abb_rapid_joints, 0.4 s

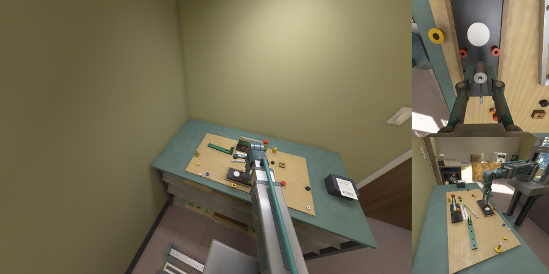R joints -15 87 48 28 0 -87 -75, 568 137 86, 0 0 -100, 100 1 0, 19. Torso joints 629. Base. Camera 32 201 844, 68 27 -69, 37 -93 0
MoveAbsJ [-14.8,87.3,48.0,28.1,0.0,-87.1,-75.5], vmax, fine, tool0;
g_MoveTo 19.4;
Set_torso [629.0];
Set_base [0.0,0.0,0.0];

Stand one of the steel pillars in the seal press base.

MoveAbsJ [-14.8,84.4,48.8,29.1,0.0,-84.2,-75.5], vmax, fine, tool0;
g_MoveTo 0.0;
Set_base [0.0,-0.2,0.0];
